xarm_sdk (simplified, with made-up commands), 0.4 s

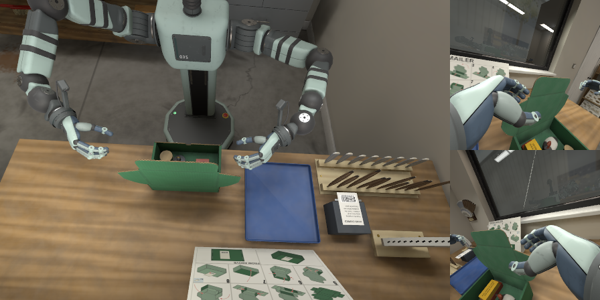R 580 -199 1103, 2 93 -36, 99 3 13, 40, tips 13 13 104, 18 66 105, 4 65 105, -10 67 102. L 587 169 1097, -8 -93 -36, -98 14 -16, 40, tips 12 -13 104, 17 -66 105, 3 -66 105, -11 -66 102. Base. Camera 855 89 1687, -41 6 -91, -1 100 7
right.set_servo_cartesian([580.1, -199.1, 1103.1, 160.5, -67.5, 109.8])
right.set_gripper_position(417)
right.move_thumb(12.6, 13.3, 104.5)
right.move_index(17.6, 65.7, 105.3)
right.move_middle(3.6, 65.3, 105.4)
right.move_ring(-10.1, 66.8, 101.7)
left.set_servo_cartesian([587.1, 169.1, 1097.0, -155.9, -66.7, -120.6])
left.set_gripper_position(423)
left.move_thumb(12.3, -13.1, 104.1)
left.move_index(17.4, -65.9, 105.5)
left.move_middle(3.2, -65.8, 105.1)
left.move_ring(-10.8, -66.2, 101.8)
base.move(0.0, 0.0, 0.0)

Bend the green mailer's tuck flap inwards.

right.set_servo_cartesian([637.1, -156.3, 1110.5, 165.8, -74.7, 103.4])
right.set_gripper_position(421)
right.move_thumb(12.7, 13.1, 104.5)
right.move_index(17.9, 66.1, 105.3)
right.move_middle(3.7, 65.5, 105.5)
right.move_ring(-10.2, 66.6, 101.7)
left.set_servo_cartesian([639.9, 158.9, 1115.6, -162.6, -74.3, -106.9])
left.set_gripper_position(422)
left.move_thumb(12.4, -13.6, 104.1)
left.move_index(17.3, -66.0, 105.5)
left.move_middle(3.3, -65.1, 105.0)
left.move_ring(-10.8, -65.5, 101.8)
base.move(0.1, 0.1, 0.0)
